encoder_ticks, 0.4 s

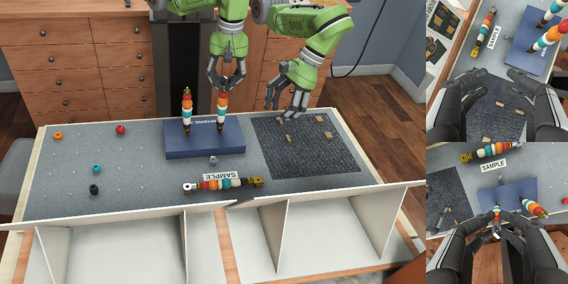R joints -29 19 65 34 75 -165 -155, 533 48 238, 0 0 -100, -20 -98 0, 4, tips 18 -10 146, 18 11 146, -18 13 147, -18 -12 147. L joints 11 6 63 45 77 -136 69, 593 188 179, 15 -40 -90, -94 -34 0, 31, tips 18 23 147, 18 -23 147, -18 -24 146, -18 24 147. Torso joints 811. Base. Camera 1249 -132 757, -69 16 -71, 16 99 6
1723,2269,2791,2430,2899,173,286,4,18,-10,146,18,11,146,-18,13,147,-18,-12,147,2171,2112,2765,2554,2926,501,2837,31,18,23,147,18,-23,147,-18,-24,146,-18,24,147,811,0,0,2048

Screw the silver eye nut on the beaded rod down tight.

1729,2201,2936,2318,2778,302,702,0,18,-5,147,18,5,147,-18,14,147,-18,-13,147,2171,2111,2765,2555,2927,501,2837,31,18,24,146,18,-24,147,-18,-24,146,-18,25,147,811,0,0,2048
